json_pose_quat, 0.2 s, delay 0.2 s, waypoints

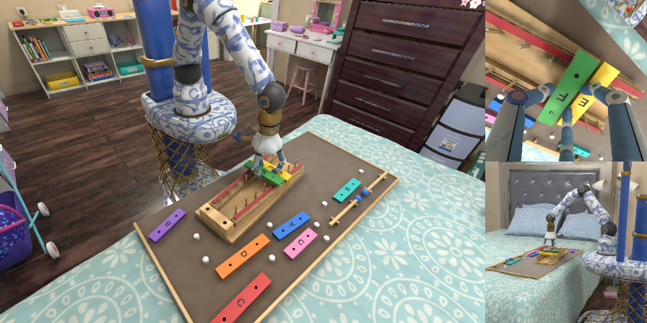R 516 -9 89, 0 0 -100, -14 99 1, 44, tips 0 -28 148, 26 18 147, -26 17 147. Base. Camera 900 -440 597, -58 51 -64, 65 76 1
{"arm": {"position": [0.516, -0.009, 0.089], "rotation": [0.002, 0.070, -0.998, -0.002], "gripper": 0.044, "thumb": [0.000, -0.028, 0.148], "index": [0.026, 0.018, 0.147], "middle": [-0.026, 0.017, 0.147]}, "base": [0.000, 0.000, 0.000]}

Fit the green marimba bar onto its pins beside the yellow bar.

{"arm": {"position": [0.517, -0.008, 0.105], "rotation": [0.002, 0.074, -0.997, -0.003], "gripper": 0.066, "thumb": [0.000, -0.042, 0.147], "index": [0.038, 0.023, 0.146], "middle": [-0.037, 0.022, 0.146]}}
